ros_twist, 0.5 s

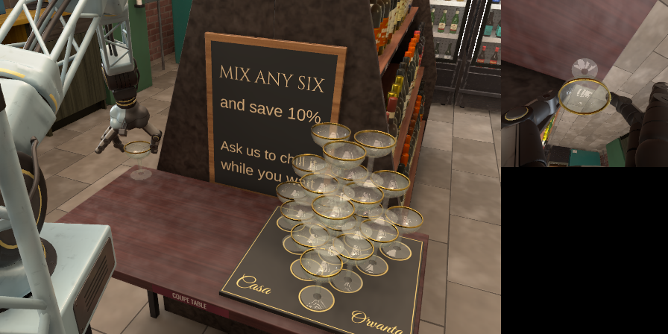R 909 68 93, 28 0 -96, 2 100 0, 79, tips 0 -53 176, 30 119 162, 0 49 178, -30 119 162. Base. Camera -348 -346 721, 88 3 -48, 4 -100 2

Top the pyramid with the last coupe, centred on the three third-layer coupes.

twist: {linear: {x: -0.031, y: -0.045, z: 0.096}, angular: {x: 0.00, y: 0.00, z: 0.00}}
gripper: {position: 0.064}
thumb: {thumb_x: 0.000, thumb_y: 0.003, thumb_z: -0.001}
index: {index_x: 0.000, index_y: -0.019, index_z: 0.013}
middle: {middle_x: 0.000, middle_y: 0.001, middle_z: 0.000}
ring: {ring_x: 0.000, ring_y: -0.015, ring_z: 0.010}
cmd_vel: {linear: {x: 0.000, y: 0.000}, angular: {z: 0.000}}
